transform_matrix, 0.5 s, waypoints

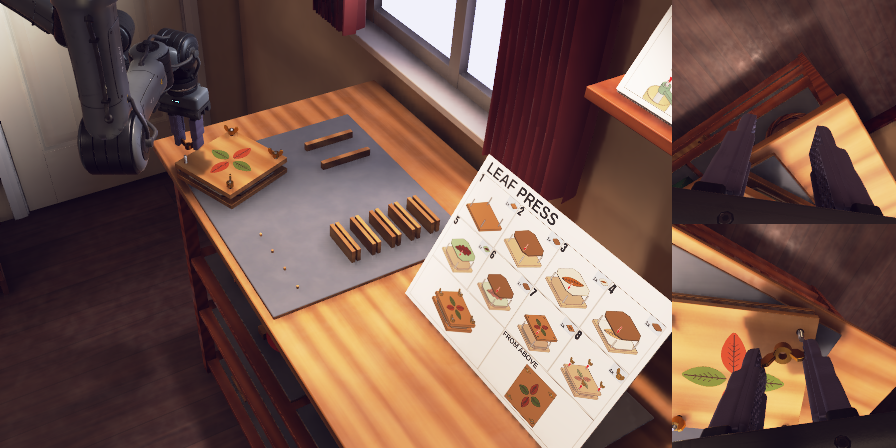R 207 25 112, 0 0 -100, -68 73 0, 32. L 118 152 108, 0 0 -100, 65 76 0, 46. Base. Camera -77 -1310 1024, 32 69 -65, 91 -42 1
right matrix: -0.734 -0.679 0.003 0.207 -0.679 0.734 -0.004 0.025 0.000 -0.005 -1.000 0.112; gripper: 0.032
left matrix: -0.757 0.653 -0.001 0.118 0.653 0.757 0.001 0.152 0.001 0.000 -1.000 0.108; gripper: 0.046
base: 0.000 0.000 0.000

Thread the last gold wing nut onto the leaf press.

right matrix: -0.666 -0.746 -0.001 0.200 -0.746 0.666 0.002 0.044 -0.001 0.002 -1.000 0.110; gripper: 0.000
left matrix: -0.757 0.653 -0.001 0.118 0.653 0.757 0.000 0.152 0.001 -0.001 -1.000 0.109
